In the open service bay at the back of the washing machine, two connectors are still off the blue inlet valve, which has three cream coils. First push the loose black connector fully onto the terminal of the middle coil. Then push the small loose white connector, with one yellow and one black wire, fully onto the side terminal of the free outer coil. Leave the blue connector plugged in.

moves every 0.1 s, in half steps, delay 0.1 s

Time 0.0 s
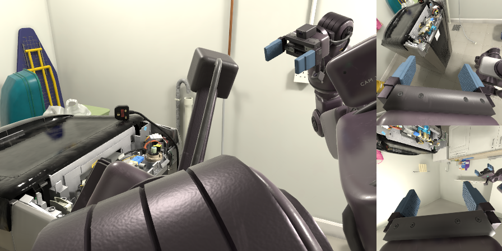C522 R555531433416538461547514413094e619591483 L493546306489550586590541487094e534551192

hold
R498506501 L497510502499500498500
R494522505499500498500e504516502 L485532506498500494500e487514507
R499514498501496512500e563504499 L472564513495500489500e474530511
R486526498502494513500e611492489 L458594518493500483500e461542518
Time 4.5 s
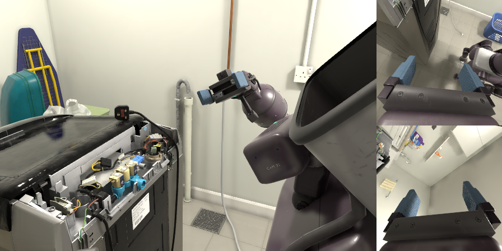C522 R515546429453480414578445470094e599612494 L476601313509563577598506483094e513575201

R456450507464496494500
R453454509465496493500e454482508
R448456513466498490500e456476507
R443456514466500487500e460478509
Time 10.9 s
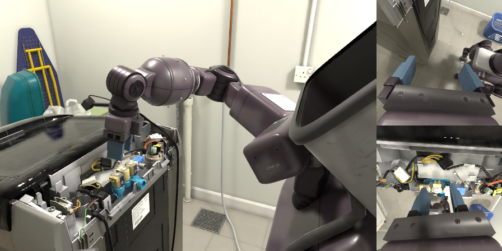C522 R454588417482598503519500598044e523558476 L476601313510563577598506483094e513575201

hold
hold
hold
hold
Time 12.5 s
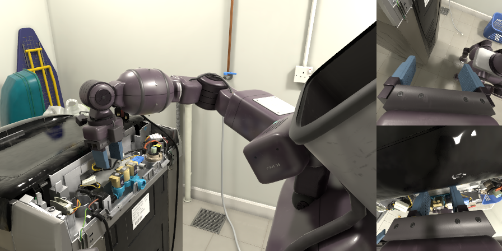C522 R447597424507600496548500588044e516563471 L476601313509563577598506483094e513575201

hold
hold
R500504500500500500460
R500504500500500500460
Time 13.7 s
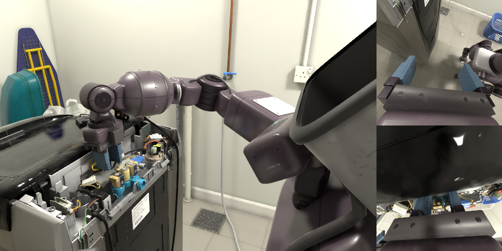C522 R447598424507600496548500588036e516564471 L476601313510563577598506483094e513575201

R502486499500502500500
R505472497498504501500
R507466490495512503500
R509472486492522503500
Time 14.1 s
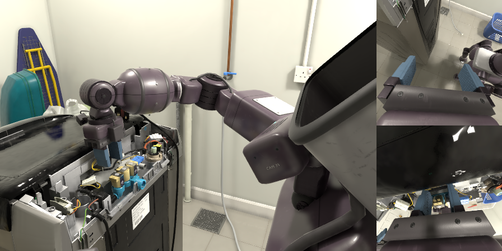C522 R447595423507600495550501587036e516563471 L476601313510563577598506483094e513575201

R510480483491530504500
R512484482489532505500
R512484479487532507500e519490513
R510484480489532505500
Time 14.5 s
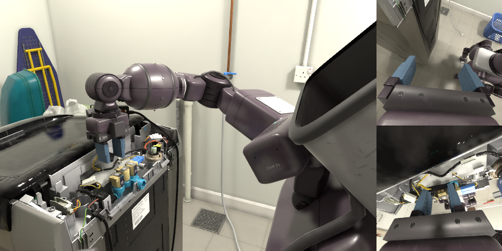C522 R450591419501599486569510572036e519561474 L476601313510563577598506483094e513575201

R510484480489530505500
R510486483489528505500
R508488487492524506500
R506492491495516503516
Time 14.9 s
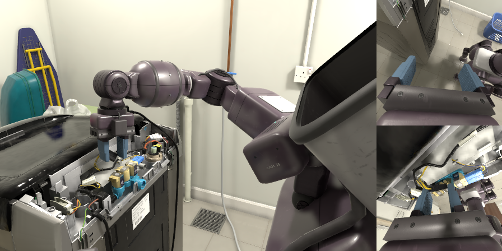C522 R452589415495598479581516556036e522560476 L476601313510563577598506483094e513575201

R504494495497508502500
hold
hold
hold
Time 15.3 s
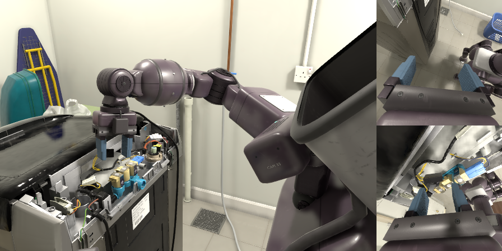C522 R452588415493597478583518552052e523560476 L476601313509563577598506483094e513575201

hold
hold
hold
R500502500508494501484
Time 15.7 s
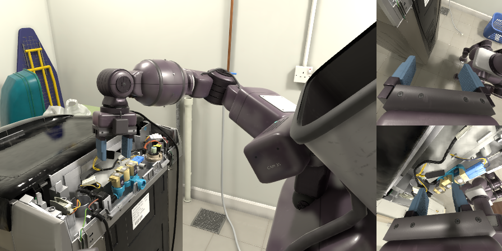C522 R452588415493597478583518553052e523560476 L476601313510563577598506483094e513575201

R500502503515486504500
R500500503521480505500
R499500506523476505500
R497502507526474506500
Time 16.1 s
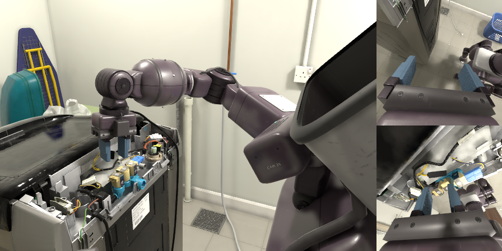C522 R452588415492599488577513563036e522559475 L476601313510563577598506483094e513575201

R497502507527474507500
R498502504527474507500e492480486
R498500504528474505500
R498500504528474505500
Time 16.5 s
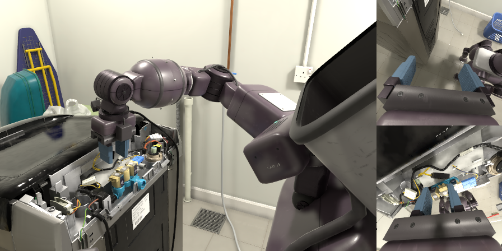C522 R452589416488599506563503578036e520556472 L476601313510563577598506483094e513575201

R497500507526474506500
R497500507526474506500
R496500505526476506500
R495500503527476507500
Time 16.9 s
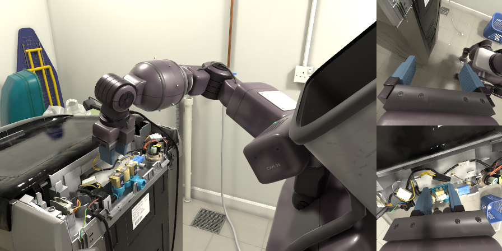C522 R451589418482596523548488587036e518554470 L476601313510563577598506483094e513575201

R496500505527474507500
R498500504526474506500
R498500504526474506500
R495498503526474506500
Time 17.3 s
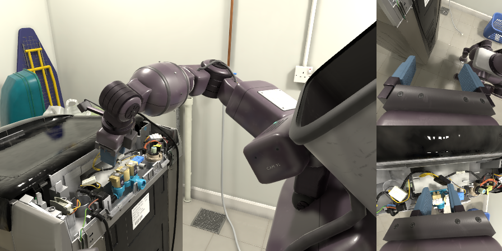C522 R450589418472589537533473590036e518552468 L476601313510563577598506483094e513575201

R495498503528474505500e500486493
R497498502528474505500
R497498502527474507500
R495498503526474506500
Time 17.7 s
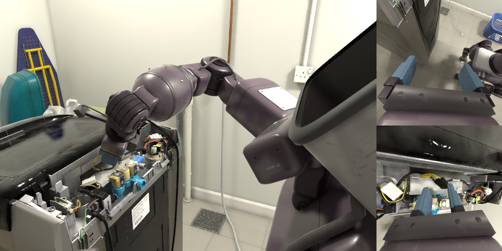C522 R450589419461579548517455588036e518550467 L476601313510563577598506483094e513575201

R495498503526474506500
R496498501526474506500
R497500502526474506500
R496500501525476507500e500514507
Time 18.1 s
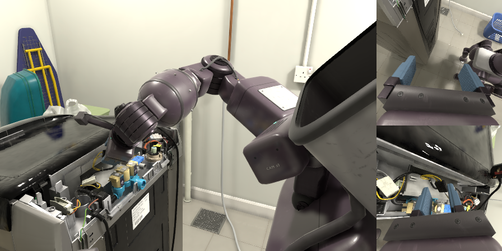C522 R449588419448567553504439579036e518549467 L476601313510563577598506483094e513575201

R496498501522478506500
R497500500520482503500
R498498501517486503500
R500500500510492503500
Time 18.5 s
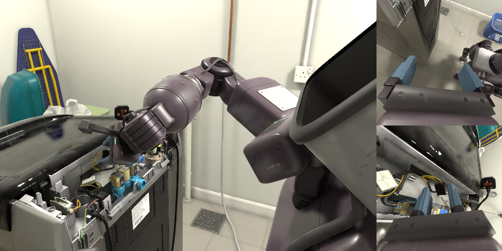C522 R448588419437555555495427568036e519550468 L476601313510563577598506483094e513575201

R498500501
hold
hold
hold
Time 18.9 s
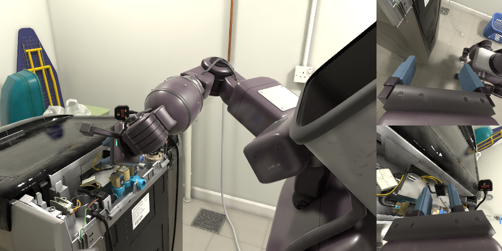C522 R448588420436554555495426567036e519550468 L476601313510563577598506483094e513575201

R494502505497494502497e507514513
R487506507496488505497e511524522
R485512513e506530518
R484512512500496503500e501526512
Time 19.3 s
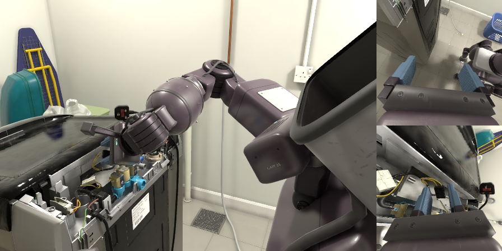C522 R446589421432554551493427568036e520554471 L476601313510563577598506483094e513575201

R489506508
hold
hold
R500500500500500500467
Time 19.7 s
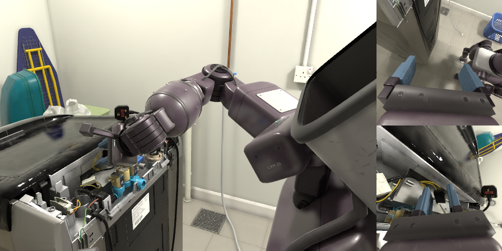C522 R444590422432553551493427568033e520556472 L476601313510563577598506483094e513575201

R500500500
hold
hold
hold
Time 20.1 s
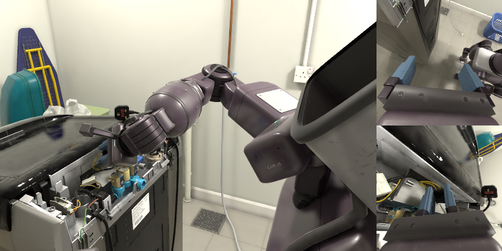C522 R444590422432553551493427568022e520556472 L476601313510563577598506483094e513575201

hold
R500502500492506496500
R500504500484512494500
R500506500477516492500
